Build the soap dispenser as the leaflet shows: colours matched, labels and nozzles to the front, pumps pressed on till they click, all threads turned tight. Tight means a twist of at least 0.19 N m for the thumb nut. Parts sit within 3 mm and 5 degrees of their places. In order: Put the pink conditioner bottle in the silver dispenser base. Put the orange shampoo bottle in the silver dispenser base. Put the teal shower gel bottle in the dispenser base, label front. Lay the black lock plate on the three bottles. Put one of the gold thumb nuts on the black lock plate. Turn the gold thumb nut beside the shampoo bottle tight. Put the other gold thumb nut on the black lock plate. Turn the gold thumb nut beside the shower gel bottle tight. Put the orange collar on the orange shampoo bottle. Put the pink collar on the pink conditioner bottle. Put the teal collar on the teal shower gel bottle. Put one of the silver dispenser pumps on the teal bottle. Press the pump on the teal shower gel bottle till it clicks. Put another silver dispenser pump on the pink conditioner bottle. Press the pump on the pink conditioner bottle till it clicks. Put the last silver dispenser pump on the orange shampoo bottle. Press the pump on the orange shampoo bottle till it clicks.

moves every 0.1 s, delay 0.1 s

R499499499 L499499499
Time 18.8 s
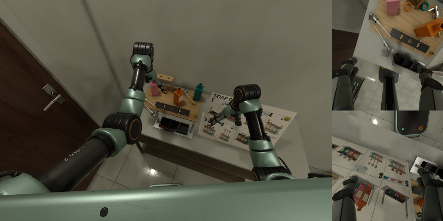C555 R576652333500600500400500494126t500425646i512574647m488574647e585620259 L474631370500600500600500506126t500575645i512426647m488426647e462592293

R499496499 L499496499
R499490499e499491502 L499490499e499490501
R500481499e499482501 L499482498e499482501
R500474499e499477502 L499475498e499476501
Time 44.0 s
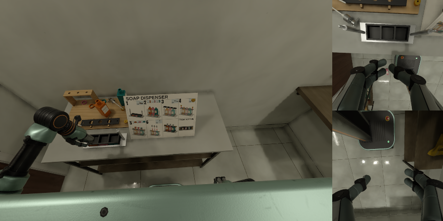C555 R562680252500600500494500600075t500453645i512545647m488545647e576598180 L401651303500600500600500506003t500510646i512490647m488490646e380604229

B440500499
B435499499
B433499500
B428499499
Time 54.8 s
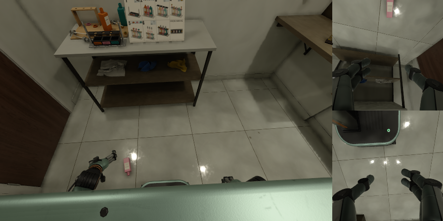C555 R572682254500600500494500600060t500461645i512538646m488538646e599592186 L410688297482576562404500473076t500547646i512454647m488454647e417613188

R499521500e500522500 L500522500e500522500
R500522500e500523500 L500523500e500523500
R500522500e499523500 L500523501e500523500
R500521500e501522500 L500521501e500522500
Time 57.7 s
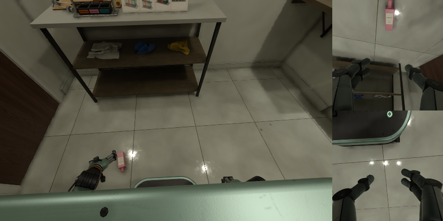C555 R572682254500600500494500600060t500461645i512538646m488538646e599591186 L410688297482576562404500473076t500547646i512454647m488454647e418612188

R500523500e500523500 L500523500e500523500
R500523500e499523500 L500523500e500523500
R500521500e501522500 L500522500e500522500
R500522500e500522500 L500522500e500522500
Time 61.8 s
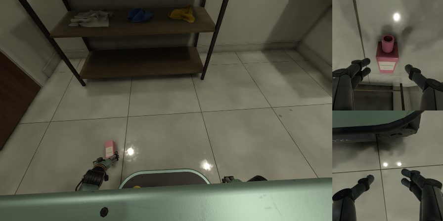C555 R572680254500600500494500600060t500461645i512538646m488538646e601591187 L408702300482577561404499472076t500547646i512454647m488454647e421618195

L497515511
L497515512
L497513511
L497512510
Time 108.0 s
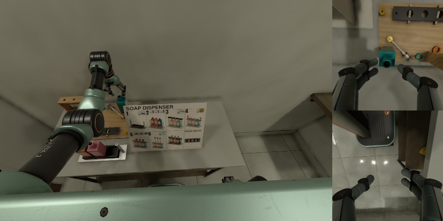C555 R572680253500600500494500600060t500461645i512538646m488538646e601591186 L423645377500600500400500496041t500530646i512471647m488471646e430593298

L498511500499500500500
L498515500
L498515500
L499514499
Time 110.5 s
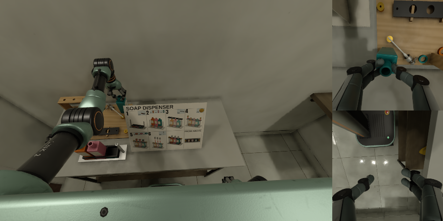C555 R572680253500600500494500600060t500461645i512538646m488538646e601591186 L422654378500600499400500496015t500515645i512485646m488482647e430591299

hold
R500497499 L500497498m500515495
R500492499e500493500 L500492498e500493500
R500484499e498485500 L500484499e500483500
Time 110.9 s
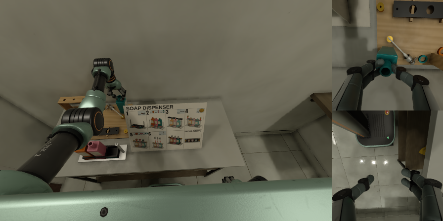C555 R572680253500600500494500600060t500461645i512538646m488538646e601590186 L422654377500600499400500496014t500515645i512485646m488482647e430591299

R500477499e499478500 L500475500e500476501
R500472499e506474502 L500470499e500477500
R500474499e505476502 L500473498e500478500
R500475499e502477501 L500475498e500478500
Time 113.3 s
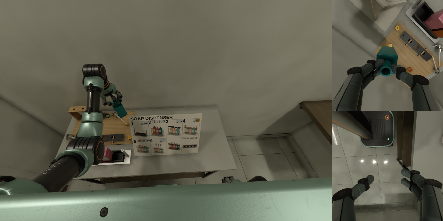C555 R572680253500600500494500600060t500461645i512538646m488538646e601591186 L422645360500599511428508431014t500515645i512485646m488482647e428611281

L499485468512464495500i500516493
L499488468510464494500
L500490468509464493500
L499494468507464491500
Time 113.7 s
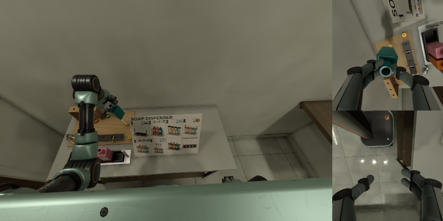C555 R572680254500600500494500600060t500461645i512538646m488538646e601591186 L422640348498596526471525407014t500515645i512485646m488483646e425620265

L499496468506463490500
L499498468504463489500
L499499468503464489500
L499499468503464489500
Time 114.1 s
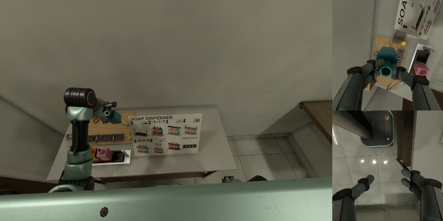C555 R572680254500600500494500600060t500461645i512538646m488538646e601591186 L422638335496594532524533409014t500515645i512485646m488483646e422625251

L499499468502464489500
L499500468501463489500
L499500469500463489500
L499500469500464489500
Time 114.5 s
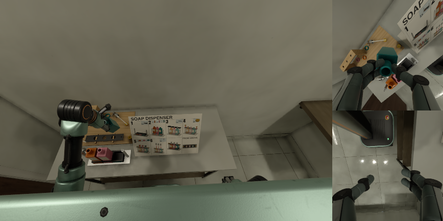C555 R572680254500600500494500600060t500461645i512538646m488538646e601591186 L421638322493594532571527435014t500515645i512485646m488483646e418626238

L499500469499464488500
L499502469498464488500
L499507470496464489500
L499520476492469491500
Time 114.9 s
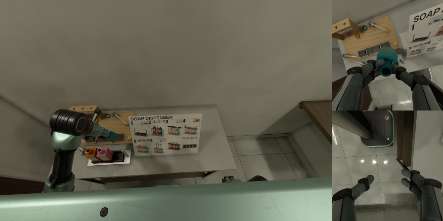C555 R572680254500600500494500600060t500461645i512538646m488538646e601591186 L421639310493596528597513478014t500515645i512485646m488483646e412624228

L499533482489476492500
L499542491487487494500
L499545497487495496500
L500541501489499497500
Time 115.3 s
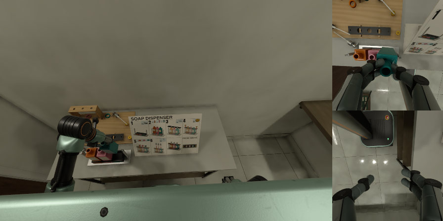C555 R572680254500600500494500600060t500461645i512538646m488538646e601591187 L421653303497599511600502505014t500515645i512485646m488483646e411624224

L500537501492500498500
L500526501
L500515499
L500506499500500500500
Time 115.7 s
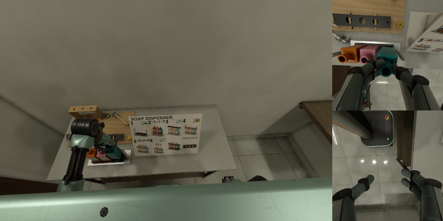C555 R572680254500600500494500600060t500461645i512538646m488538646e601591186 L421667303500600501600500506014t500515645i512486646m488483646e417626225

L500502499
hold
hold
hold
hold
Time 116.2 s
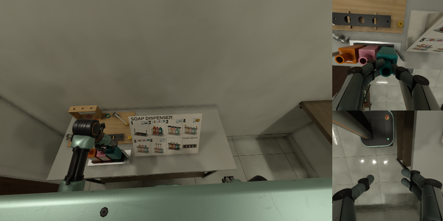C555 R572680254500600500494500600060t500461645i512538646m488538646e601591186 L421668303500600501600500506014t500515645i512486646m488483646e418626225

hold
L500499500
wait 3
L500500501500498501500
L500501502499497501500
L500502501499496501500
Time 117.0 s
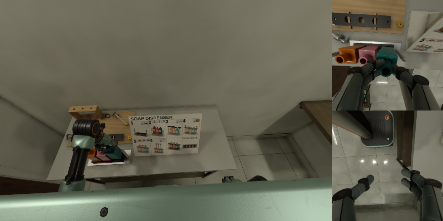C555 R572680254500600500494500600060t500461645i512538646m488538646e601591186 L421668304499600501600501507014t500515645i512486646m488483646e419626225

L499504500499497501500
L499503500
hold
hold
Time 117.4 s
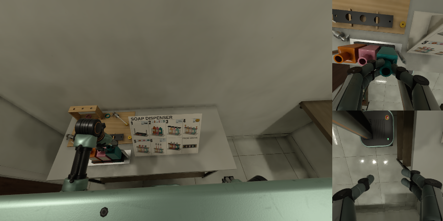C555 R572680254500600500494500600060t500461645i512538646m488538646e601591186 L421670304498600499599502511014t500515645i512486646m488483646e420627227

hold
L500500499
L500501499
L500502499
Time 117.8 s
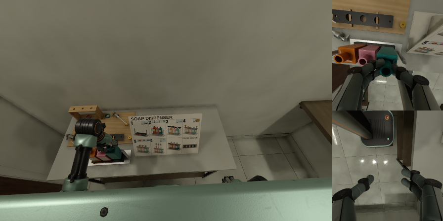C555 R572680254500600500494500600060t500461645i512538646m488538646e601591186 L421670304498600499599502511014t500515645i512486646m488483646e420627227

L500503499
L500505499
L499505500
L499505500
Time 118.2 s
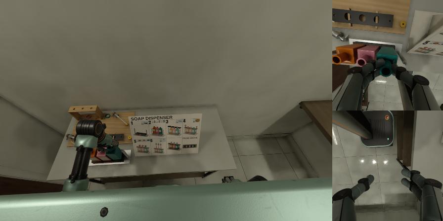C555 R572680254500600500494500600060t500461645i512538646m488538646e601591186 L421672304498600499599502511014t500515645i512486646m488483646e420627226

L500505500500499500500
L500505499
L500505499
L500505499
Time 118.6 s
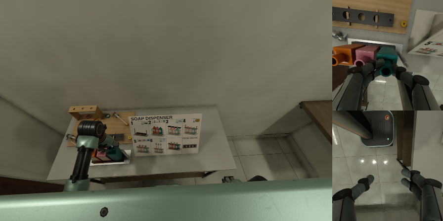C555 R572680254500600500494500600060t500461645i512538646m488538646e601591186 L421674304498600499599502512014t500515645i512486646m488483646e421627226

L500505500
L500505500
L500504500
L500505499
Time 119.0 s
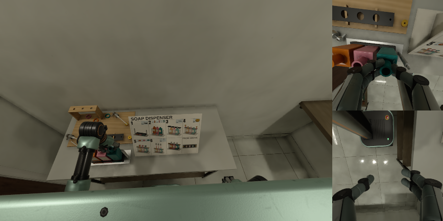C555 R572680254500600500494500600060t500461645i512538646m488538646e601591186 L421676304498600499599502512014t500515645i512486646m488483646e422627226

L499505499
L500505499
L500504500
L500503500
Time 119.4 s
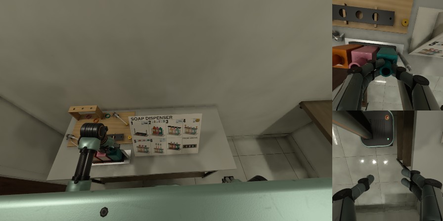C555 R572680254500600500494500600060t500461645i512538646m488538646e601591186 L421679304498600499599502512014t500515645i512486646m488483646e422627225

hold
L500499500
hold
hold
hold
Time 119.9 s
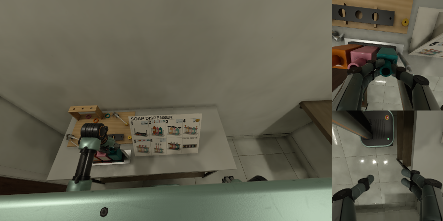C555 R572680254500600500494500600060t500461645i512538646m488538646e601591186 L421679304498600499599502512013t500515645i512486646m488482646e422627225

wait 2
Lt500486494i500510496m500514495
Lt500497499i500503499m500503499
Lt500501500i500499500m500499500
Lt500502500i500498500m500498500
Lt500503500i500497500m500497500
Lt500506500i500495500m500495500
Lt500506500i500494500m500495500
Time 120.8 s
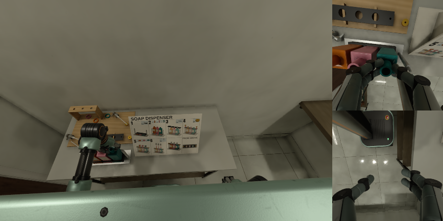C555 R572680254500600500494500600060t500461645i512538646m488538646e601591186 L421679304498600499599502512019t500518646i512483646m488480647e422627225

hold
Li500498500m500501500
hold
L500497499t500504500i500496500m500499500
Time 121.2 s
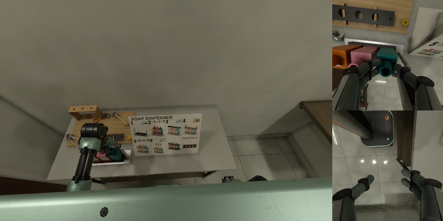C555 R572680254500600500494500600060t500461645i512538646m488538646e601591186 L421679304498600499599502512030t500524646i512478646m488476647e422627225

L500488499
L499480500t500503500m500497500
L499476500
L500478500
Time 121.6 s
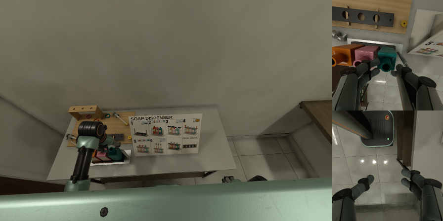C555 R572680254500600500494500600060t500461645i512538646m488538646e601591186 L421673304498600500599502512036t500527646i512474646m488475647e421627226

L500487499
hold
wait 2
L500499500
hold
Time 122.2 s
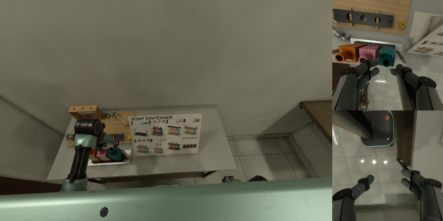C555 R572680254500600500494500600060t500461645i512538646m488538646e601591186 L421669304498600499599502512036t500527646i512474646m488474647e420627227

hold
L500500500500505500500t500502500i500499500m500498500
L500500499500510499500t500503500i500497500m500497500
L499500499500519499500
L499500499500527500500
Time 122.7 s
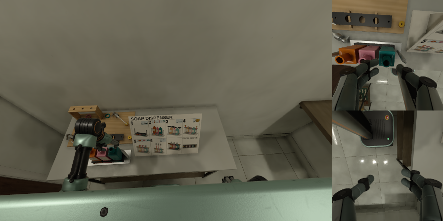C555 R572680254500600500494500600060t500461645i512538646m488538646e601591186 L421669304499600499600501505039t500529646i512473646m488473647e420626227

L499500499500533500500
L499499498500535500500
L499499498500536499500
L499500499500536499500
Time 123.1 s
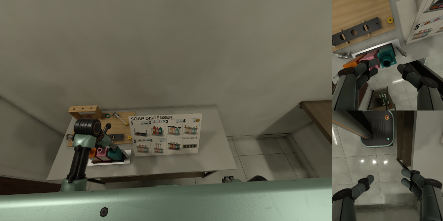C555 R572680254500600500494500600060t500461645i512538646m488538646e601591186 L421669304499600500593501463042t500530646i512471646m488471647e419626226

L499500499500536500500
L500500499500536500500
L500500498500536499500
L499500499500536499500
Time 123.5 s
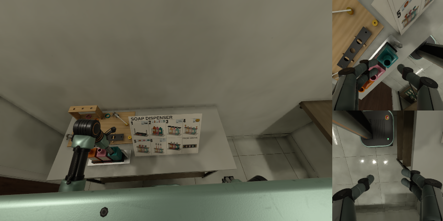C555 R572680254500600500494500600060t500461645i512538646m488538646e601591186 L421669303499600500563501422042t500530646i512471646m488471647e418626225

L499500499500535500500
L499499499500531500500
L499499499500524500500
L499499499500516500500
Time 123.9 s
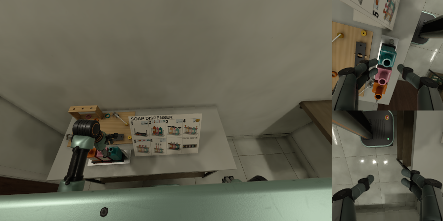C555 R572680254500600500494500600060t500461645i512538646m488538646e601591186 L420669303500600500519500402042t500530646i512471646m488471647e417626225

hold
hold
L500500500500500500500
hold
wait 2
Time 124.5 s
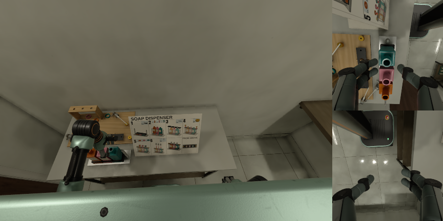C555 R572680254500600500494500600060t500461645i512538646m488538646e601591186 L420669303500600500505500400042t500530646i512471646m488471647e417626225

L500502499
L500506499
L500512499
L500515499
L500516499
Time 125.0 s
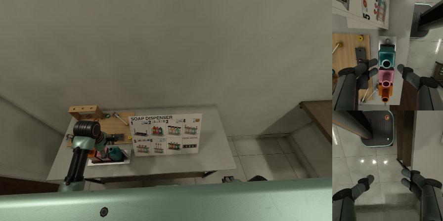C555 R572680254500600500494500600060t500461645i512538646m488538646e601591186 L420672303500600500505500400042t500530646i512471646m488471647e418626224

L500515499
L500511499
L500507499
hold
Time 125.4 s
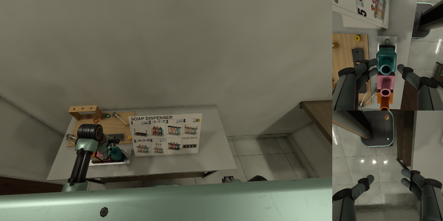C555 R572680254500600500494500600060t500461645i512538646m488538646e601591186 L420678303500600500505500400042t500530646i512471646m488471647e420626224

hold
hold
Lt500495500i500505500m500505500
hold
Lt500495500m500506500
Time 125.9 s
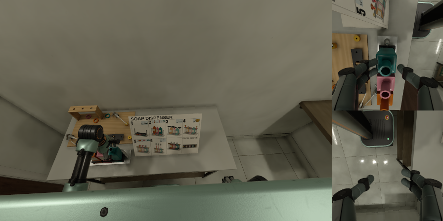C555 R572680254500600500494500600060t500461645i512538646m488538646e601591186 L420679302500600500505500400041t500529646i512471646m488472647e420626223

Lt500495500i500505500m500506500
Lt500495500i500505500m500505500
Lt500495500m500506500
Lt500495500i500505500m500506500
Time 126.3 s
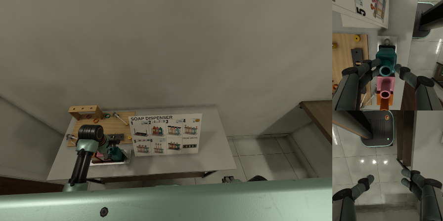C555 R572680254500600500494500600060t500461645i512538646m488538646e601591186 L420679302500600500505500400027t500523646i512478646m488479647e420626223

Lt500495500i500505500m500506500
Lt500495500m500506500
Lt500500499i500505500m500501499
Li500505500
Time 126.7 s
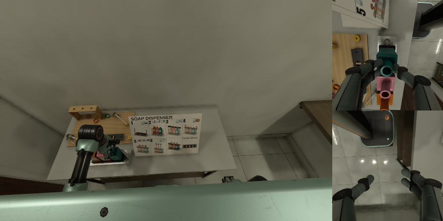C555 R572680254500600500494500600060t500461645i512538646m488538646e601591186 L420679302500600500505500400018t500518646i512483646m488483648e420626223

Lt500494498i500502499m500506498
Lt500484495i500506497m500512496
Lt500479492i500510495m500515495
Lt500482493i500511496
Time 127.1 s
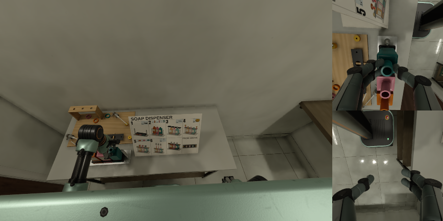C555 R572680254500600500494500600060t500461645i512538646m488538646e601591186 L420679302500600500505500400016t500518645i512484646m488484647e420626223

Li500512496m500516495
hold
Lm500516494
hold
L500498500
L500494500
L500488500
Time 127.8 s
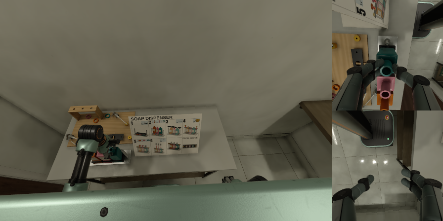C555 R572680254500600500494500600060t500461645i512538646m488538646e601591186 L420679302500600500505500400015t500516645i512485646m488484647e420626223

L499481499
L500476498
L500475494
L502481487499497499500t500483493i500512495m500516494
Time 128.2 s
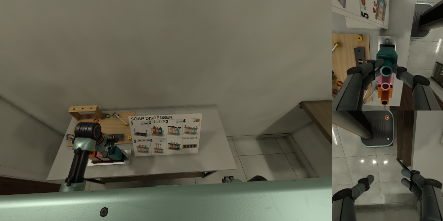C555 R572680254500600500494500600060t500461645i512538646m488538646e601591186 L420672302500600500505500400015t500516645i512485646m488484647e418626224

L503490479499491500500t500480491i500514494m500518493
L504497477500483500500t500478490i500516493m500520492
L503499481500475500500t500477489i500516493m500521491
L502499488500470500500t500480490i500514494m500519492
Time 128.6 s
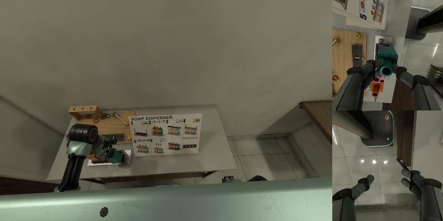C555 R572680254500600500494500600060t500461645i512538646m488538646e601591186 L422667295500600500517500402014t500516645i512485646m488484647e415624218

L501500493499468500500t500484493i500511496m500515494
L501500495499468500500t500483493m500516494
L501499497500468500500t500481492i500513495m500518493
L501499499500467500500t500484493i500511496m500516494
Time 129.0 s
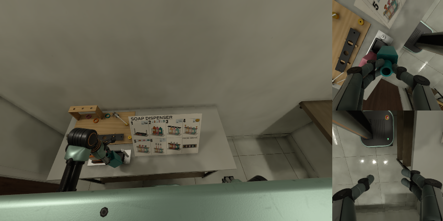C555 R572680254500600500494500600060t500461645i512538646m488538646e601591187 L422667292500600499557499418014t500516645i512485646m488484647e415623215

L500500501500468500500t500482492i500513495m500517493
L500500503500469500500t500480490i500514494m500519492
L499500506500468500500t500484493i500511496m500516494
L499499509500468500500
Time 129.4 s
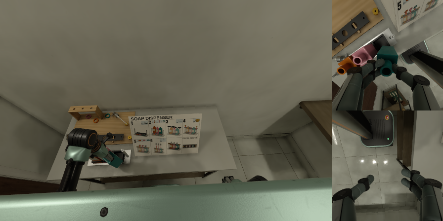C555 R572680254500600500494500600060t500461645i512538646m488538646e601591187 L423667292500600500588499452014t500516645i512485646m488484647e415624215

L499500510500468500500t500483493
L498500514500471501500t500484494
L497501520500479501500
L497501521500488500500t500484493
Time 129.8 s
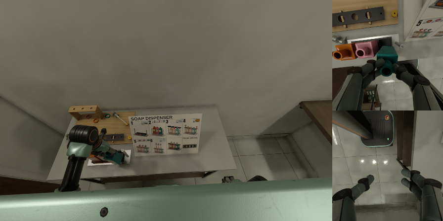C555 R572680254500600500494500600060t500461645i512538646m488538646e601591186 L422667296500600500600500494014t500516645i512485646m488484647e416625219

L497501518
L498500510
L499500504
hold
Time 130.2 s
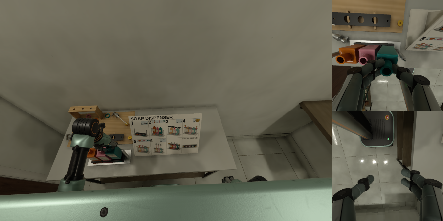C555 R572680253500600500494500600060t500461645i512538646m488538646e601591186 L421668303500600499600500505014t500516645i512485646m488484647e418626226

hold
hold
L500499499500499500500
hold
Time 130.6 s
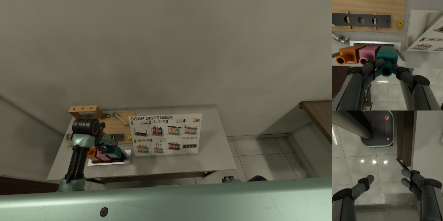C555 R572680254500600500494500600060t500461645i512538646m488538646e601591187 L421668304500600500600500504014t500516645i512485646m488484647e418626227

hold
L500501500499499501500
L500502500498497501500
L500503500498497501500
